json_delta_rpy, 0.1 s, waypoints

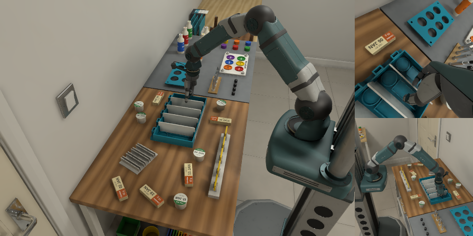R 588 -93 65, -15 58 -80, 21 -77 -60, 13, tips 15 23 126, 18 58 108, 6 44 74. Base. Camera 107 856 866, 37 -66 -65, -87 -49 -1

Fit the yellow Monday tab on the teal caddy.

{"arm": {"position": {"x": -4.8, "y": 8.7, "z": 30.8}, "rotation": {"roll": 0.1, "pitch": 0.0, "yaw": 0.0}, "grip": 0.20, "thumb": {"thumb_x": 0.0, "thumb_y": -7.0, "thumb_z": -18.0}, "index": {"index_x": 0.0, "index_y": -1.3, "index_z": -0.3}, "middle": {"middle_x": -0.4, "middle_y": 0.1, "middle_z": -0.3}}, "base": {"forward": 0.5, "left": 0.0, "turn_left": 0.0}}
